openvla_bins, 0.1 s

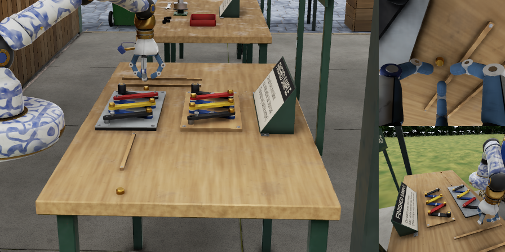R -152 -167 2239, 0 94 33, 8 -33 94, 32, tips 0 -24 133, 21 12 132, -21 12 133. Base. Camera 1491, 0 -94 -34

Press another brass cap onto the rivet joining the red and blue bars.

128 135 130 128 128 128 57 128 128 128 128 128 128 128 128 128 128 128 128
